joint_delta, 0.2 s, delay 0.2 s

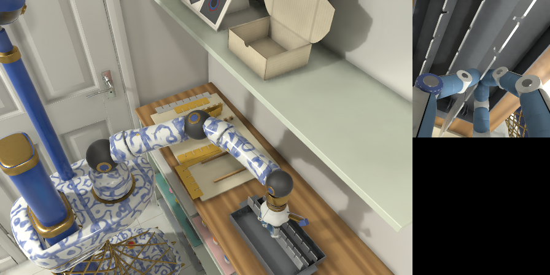R joints 23 71 -78 68 71 86 98, 396 -485 95, 5 -1 -100, -99 12 -5, 0, tips 0 -10 144, 6 3 143, -5 3 143. Torso joints 539. Base. Camera -113 -831 1126, 41 56 -72, 80 -60 -1

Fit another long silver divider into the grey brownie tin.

R514508515487502508502500t500512494i487493492m513492491 B500500500
